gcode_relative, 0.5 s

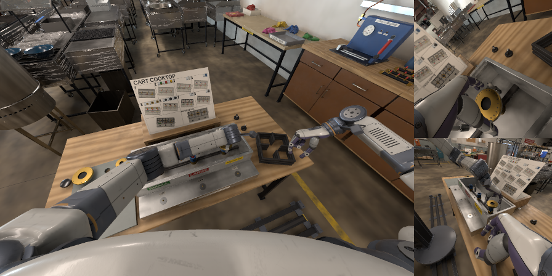R 441 -390 1012, -44 23 -87, 46 89 0, 17, tips 15 24 124, 15 70 125, 6 43 74, -10 40 66, -21 39 59. L 573 -102 911, 0 1 -100, -100 -5 0, 94, tips 15 8 124, 24 -101 125, 7 -101 125, -10 -41 64, -22 -40 58. Base. Head 0 52. Camera 125 0 1525, 62 0 -79, 0 -100 0

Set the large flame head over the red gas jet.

T1 G91 G1 X0.0 Y0.0 Z0.0 A0.0 B0.0 C0.0 S17.1
T2 G91 G1 X0.3 Y67.9 Z73.7 A0.1 B0.1 C-9.0 S96.0
T2 M100 (thumb) 0.1 5.0 -1.1
T2 M100 (index) -0.1 -5.0 -1.0
T2 M100 (middle) 0.1 -5.2 0.0
T2 M100 (ring) 0.0 1.0 1.1
T2 M100 (little) 0.6 0.1 2.0
